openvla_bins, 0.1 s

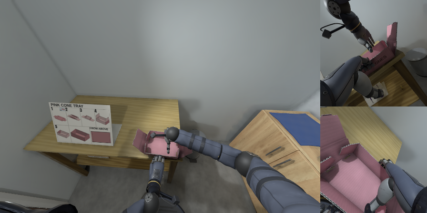R 48 245 725, 0 84 54, -3 -54 84, 96, tips 15 -36 106, 21 132 105, 4 130 108, -12 131 105, -30 123 85. L 5 365 644, 7 36 93, -15 93 -35, 76, tips 15 -1 124, 21 -93 125, 4 -92 125, -12 -94 122, -28 -95 107. Base. Camera 1540, 0 -72 -70

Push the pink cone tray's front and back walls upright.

128 131 129 138 128 129 255 128 128 128 128 128 128 128 128 128 128 128 128 128 128 128 129 127 129 128 128 128 203 128 128 128 128 128 128 128 128 128 128 128 128 128 128 128 128 128 128
